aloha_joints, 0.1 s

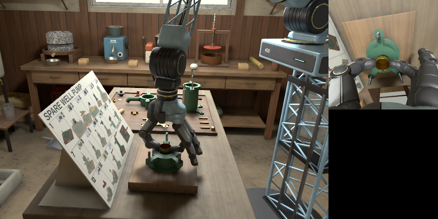R joints -6 55 23 99 -36 33 -102, 686 263 955, 0 0 -100, -89 45 0, 29, tips 0 -29 157, 30 100 174, 0 24 159, -30 96 176. Torso joints 707. Base. Camera 859 985 1392, -21 -90 -37, -98 21 2
[-0.099, 0.966, 0.406, 1.731, -0.636, 0.582, -1.783, 0.19, 0.000, -0.029, 0.157, 0.030, 0.100, 0.174, 0.000, 0.024, 0.159, -0.030, 0.096, 0.176, 0.707, 0.000, 0.000, 0.000]

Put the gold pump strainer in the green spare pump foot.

[-0.099, 0.966, 0.406, 1.731, -0.636, 0.582, -1.783, 0.10, 0.000, -0.029, 0.157, 0.030, 0.100, 0.174, 0.000, 0.022, 0.159, -0.030, 0.095, 0.176, 0.707, 0.000, 0.000, 0.000]
